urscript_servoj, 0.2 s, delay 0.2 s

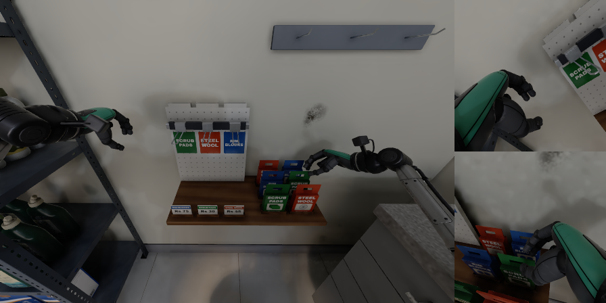R joints 39 43 -6 84 74 -63 15, 629 -308 145, 10 63 -77, 100 -7 7, 20, tips 15 29 124, 24 64 125, 7 64 125, -10 40 66, -21 39 60. L joints 40 55 -5 123 40 -74 30, 574 301 304, 46 0 -89, -89 1 -46, 38, tips 15 -21 125, 23 -74 125, 7 -74 126, -10 -40 66, -21 -39 60. Torso joints 198. Base. Head 0 22. Camera 175 0 515, 84 0 -54, 0 -100 0
servoj([0.6765, 0.7511, -0.1064, 1.4725, 1.2951, -1.1081, 0.2628]) # right
rq_move(202) # right
set_thumb([0.015, 0.029, 0.124]) # right
set_index([0.024, 0.064, 0.125]) # right
set_middle([0.007, 0.064, 0.125]) # right
set_ring([-0.010, 0.040, 0.066]) # right
set_little([-0.021, 0.039, 0.060]) # right
servoj([0.6967, 0.9632, -0.0917, 2.1466, 0.7029, -1.2842, 0.5279]) # left
rq_move(154) # left
set_thumb([0.015, -0.021, 0.125]) # left
set_index([0.023, -0.074, 0.125]) # left
set_middle([0.007, -0.074, 0.126]) # left
set_ring([-0.010, -0.040, 0.066]) # left
set_little([-0.021, -0.039, 0.060]) # left
set_torso([0.198])
set_base([0.000, 0.000, 0.0000])
set_head([0.0014, 0.3859])

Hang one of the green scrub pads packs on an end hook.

servoj([0.6550, 0.7371, -0.1068, 1.4550, 1.2949, -1.0821, 0.2339]) # right
rq_move(201) # right
set_index([0.024, 0.065, 0.125]) # right
set_middle([0.007, 0.065, 0.125]) # right
rq_move(14) # left
set_thumb([0.015, 0.007, 0.125]) # left
set_index([0.023, -0.102, 0.126]) # left
set_middle([0.007, -0.102, 0.126]) # left
set_base([0.000, 0.000, -0.0002])
